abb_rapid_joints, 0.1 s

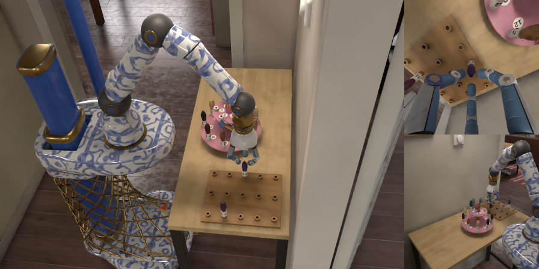R joints -4 29 -18 106 13 47 -49, 504 -83 930, 1 0 -100, 88 47 1, 26, tips 0 -21 146, 18 10 147, -18 11 147. Torso joints 540. Base. Camera 601 -1028 2070, -16 67 -73, 99 15 -9
MoveAbsJ [-3.8,29.5,-18.4,105.6,12.5,46.6,-49.1], vmax, fine, tool0;
g_MoveTo 26.4;
Set_thumb [0.0,-21.3,146.4];
Set_index [18.5,10.3,146.7];
Set_middle [-18.3,10.6,146.8];
Set_torso [540.0];
Set_base [0.0,0.0,0.0];

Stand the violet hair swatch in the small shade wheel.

MoveAbsJ [-3.4,30.5,-18.0,106.1,12.9,45.2,-49.5], vmax, fine, tool0;
g_MoveTo 26.6;
Set_thumb [0.0,-20.7,146.4];
Set_index [18.5,10.4,146.7];
Set_middle [-17.7,10.3,146.8];
Set_base [0.0,0.2,0.0];
